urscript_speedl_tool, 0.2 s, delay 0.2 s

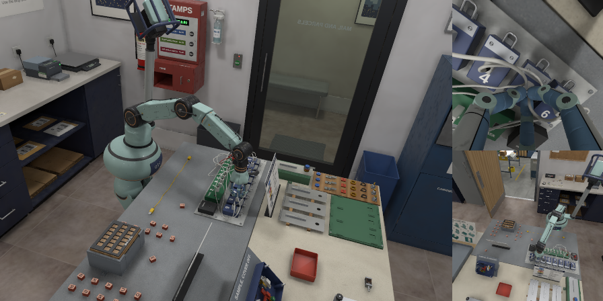R 142 1069 1313, 1 100 -1, -17 -1 -99, 3, tips 0 -10 147, 8 3 146, -8 3 146. Base. Camera 2023, 4 53 85, 100 -8 0

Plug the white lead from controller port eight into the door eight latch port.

speedl(in_tool([-0.001, 0.004, -0.011, 0.00, 0.00, 0.00]), a=5)
rq_move(191)
set_thumb([0.000, -0.035, 0.000])
set_index([0.046, 0.033, -0.004])
set_middle([-0.047, 0.034, 0.000])
set_base([0.000, 0.000, 0.00])
